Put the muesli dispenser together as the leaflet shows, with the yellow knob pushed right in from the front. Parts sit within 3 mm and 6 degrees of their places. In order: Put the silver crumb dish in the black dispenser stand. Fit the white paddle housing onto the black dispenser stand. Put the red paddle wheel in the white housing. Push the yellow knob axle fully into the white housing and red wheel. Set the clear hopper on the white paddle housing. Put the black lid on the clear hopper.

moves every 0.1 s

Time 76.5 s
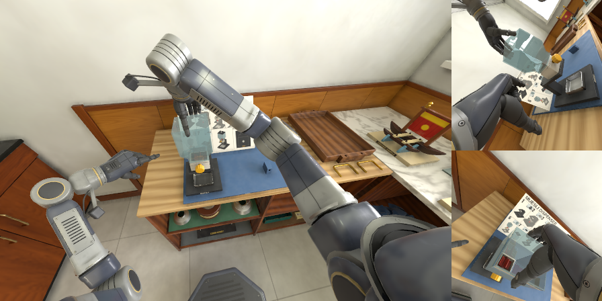C546 R468578359505600494485506599096t515486622i521600626m504599625r487599622l472595607e534569327 L426614341522576561430556455069t515510624i515397625m506456574r490460566l479461559e432634253

R506500494502500503500
R506500494502500503500
R505501494502501502500
R503502496501501501500
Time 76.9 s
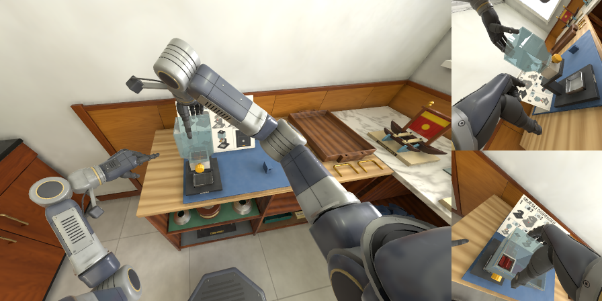C546 R470578357500600499485501599096t515486622i521600626m504599625r487599622l472595607e538570327 L426613341522576561430556455069t515510624i515397625m506456574r490460566l479461559e431634254

R502502498
R501501499t499521505i499484503
hold
hold
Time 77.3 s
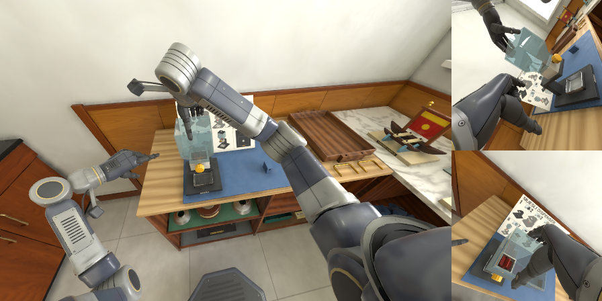C546 R470579357500600499485501599096t514485622i521600626m504598625r487599622l472595607e539571327 L426613341522576561430556455069t515510624i515397625m506456574r490460566l479461559e431634254

R501501498500500501500t500517504i500489502m500494500r500498500
Rt500506502i500496501m500498500r500499500
R501498499500500500500t500499500i500501500m500501500r500501500l500501500
R501494499t500498499i500502500m500502500r500502500
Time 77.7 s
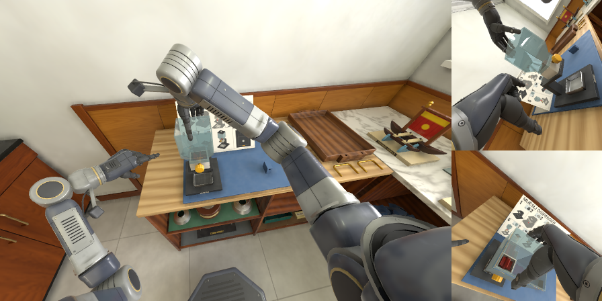C545 R470579357499600500485500599096t513484621i521601626m504599625r487599622l472596607e539572327 L426613341522576561430556455069t515510624i515397625m506456574r490460566l479461559e431634254

R501483498t500497498i500502499m500504500r500504500l500502499
R501474498t500496497i500503499m500505500r500505500l500504498
R501476499t501492495i500513493m500516494r500514495l500511494e498479501
R501484499t501495497i500513494l500518488e501483501
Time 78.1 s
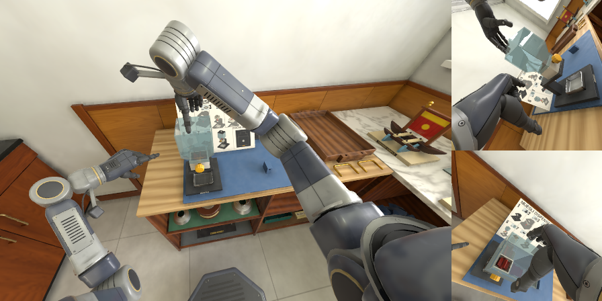C545 R470570357499600499485501599096t514479618i521605624m504607624r487607621l472600605e537565328 L426613341522576561430556455069t515510624i515397625m506456574r490460566l479461559e431634254

R502492499t501498499i500510494r500510495
Rt502501500
R501500499t501502501l499504497
hold
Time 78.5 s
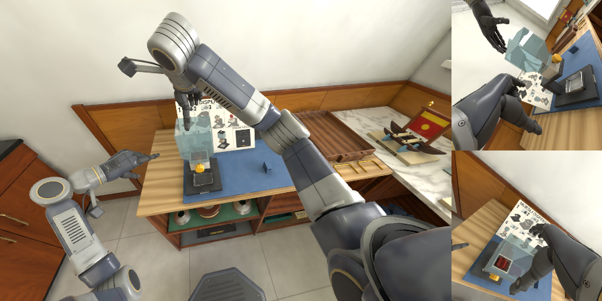C545 R470569357499600499485501599096t516478617i521615618m504617620r487617616l473612597e538563327 L426613341522576561430556455069t515510624i515397625m506456574r490460566l479461559e431634254

R501498499t499499500i500497502m500495503r500495503l499492506
R503497500t499508504i500490506m500487506r500487506l500489507
R506494502t500512506i500489506m500487505r500487505l500490506e509490501
R515488506500499500500t500512506i500488505m500488503r500489502l500492504e519481502
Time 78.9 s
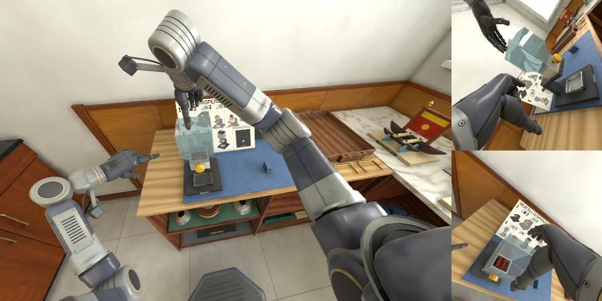C545 R471568358500600499485500599096t515484621i521607623m504606625r487606621l472602603e539561328 L426613341522576561430556455069t515510624i515397625m506456574r490460566l479461559e431634254

R526484511500498500500t500511503i500489502m500489501r500488500l500496503e531477501
R537489515500497500500t500510501i500490500m500488500r500487500e541483500
R544499517500495500500t500511501i500489500m500489500r500487500e545497499
R543514515500494500500t500512500i500490500m500495500r500494500l500497502e544515498
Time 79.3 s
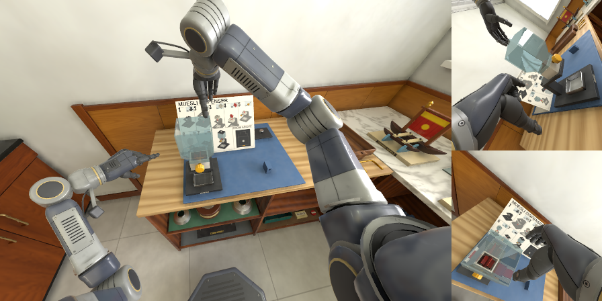C545 R485564364500600500480500598078t515498625i521592625m504591625r487590621l472598606e555555328 L426613341522576561430556455069t515510624i515397625m506456574r490460566l479461559e431634254

R539530512500493500500t500510500i500495500m500495500r500496500l500493503e541530496
R532541508500492500500t500503500i500496500m500496500l501491503e537536493
R525546505500493500500i500499500m500499500e534537490
R518543502500494500500t500506500i500496500m500499500l500498500
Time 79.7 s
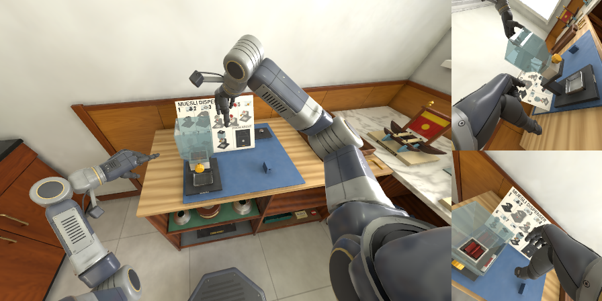C546 R498578368500600499471501596065t515506625i521586625m504586625r487586621l473588609e572569325 L426613341522576561430556455069t515510624i515397625m506456574r490460566l479461559e431634254

R513536501500496500500t500502500i500499500m500499500
R508523499500498500500t500505500i500497500m500497500
R503511499500499500500t500499500i500501500m500499500l499503499
R501504499l500499500
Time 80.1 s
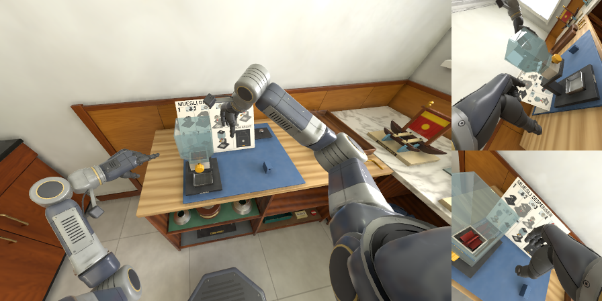C545 R502591369500600499466501594059t515510625i521583625m504585626r487586621l473584610e577577322 L426613341522576561430556455069t515510624i515397625m506456574r490460566l479461559e431634254

Rl499503499
hold
hold
hold
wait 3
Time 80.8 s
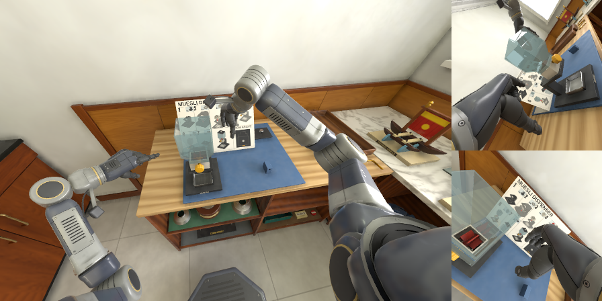C545 R503592369500600499466501594061t515509625i521585625m504585625r487586621l473584611e577578322 L426613341522576561430556455069t515510624i515397625m506456574r490460566l479461559e431634254

R500499499 B501497503
B502489510
B505477521
B508464532
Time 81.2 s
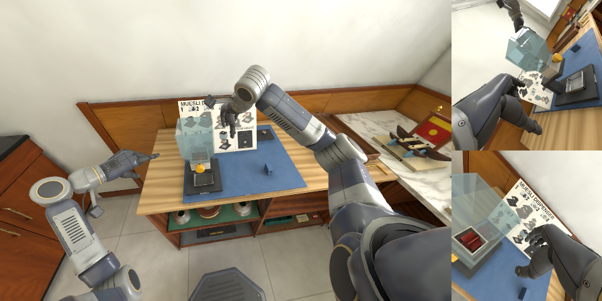C545 R503591369501600499466501594061t515509625i521585625m504585625r487586621l473584611e578578321 L426613342523576561431556455069t515510624i515397625m506456574r490460566l479461559e431634255

B510454541
B512446548
B514441553
B514439555
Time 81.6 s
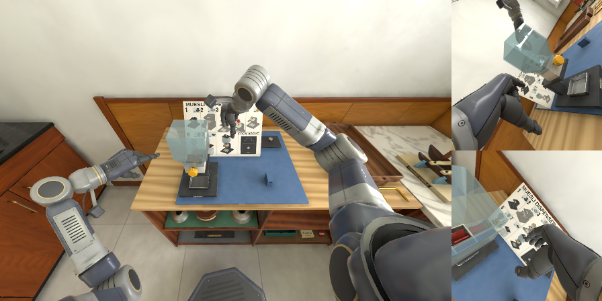C545 R503592369500600499466501594061t515509625i521585625m504585625r487586621l473584611e576578319 L426613342522576561430556455069t515510624i515397625m506456574r490460566l479461559e428634255

B514440555
B514442553
B513447549
B511455542
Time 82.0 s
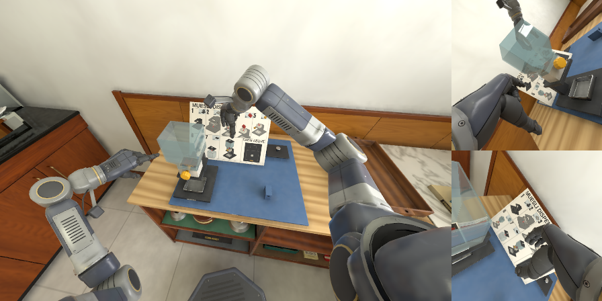C545 R502592369500600499466501594061t515509625i521585625m504585625r487586621l473584611e576578322 L426613341522576561430556455069t515510624i515397625m506456574r490460566l479461559e430634254

B508464533
B505475522
B502487511
hold
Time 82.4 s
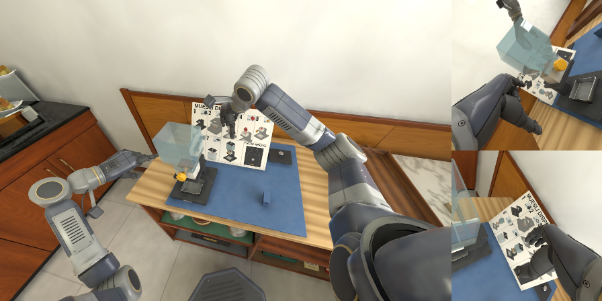C546 R502592369500600499466501594061t515509625i521585625m504585625r487586621l473584611e575578321 L425613341522576561430556455069t515510624i515397625m506456574r490460566l479461559e430634253

hold
hold
hold
hold
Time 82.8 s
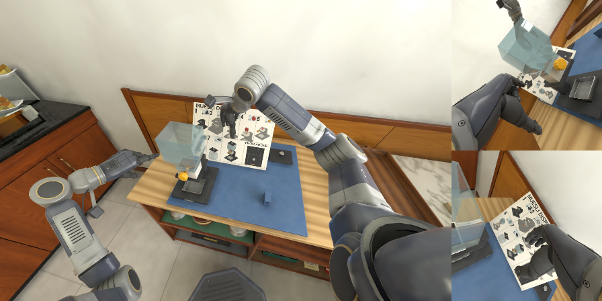C545 R503592369500600499466501594061t515509625i521585625m504585625r487586621l473584611e578578322 L426613341522576561430556455069t515510624i515397625m506456574r490460566l479461559e432634254

hold
hold
hold
R500499499
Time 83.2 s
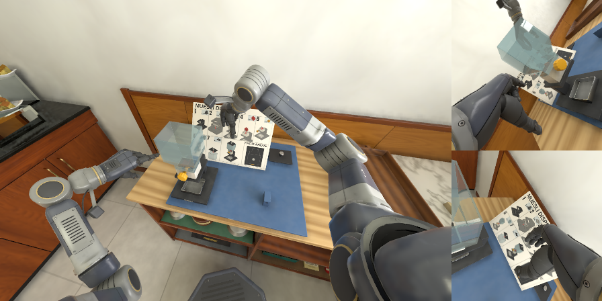C545 R503592369500600499466501594061t515509625i521585625m504585625r487586621l473584611e577578322 L426613341522576561430556455069t515510624i515397625m506456574r490460566l479461559e431634254

R504501500
R510503500
R523507501
R537510502
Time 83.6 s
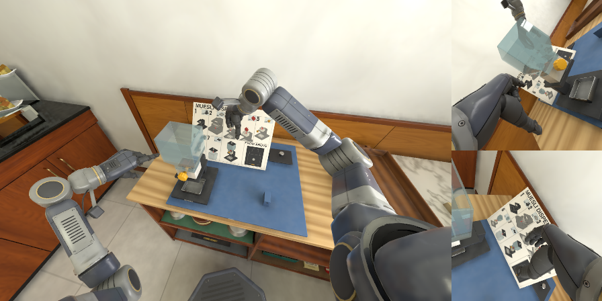C545 R510594370500600499466501594061t515509625i521585625m504585625r487586621l473584611e581580320 L426613341522576561430556455069t515510624i515397625m506456574r490460566l479461559e431634254

R550512502e533516477
R557513501e536515472
R560512500
R559511499500499500500
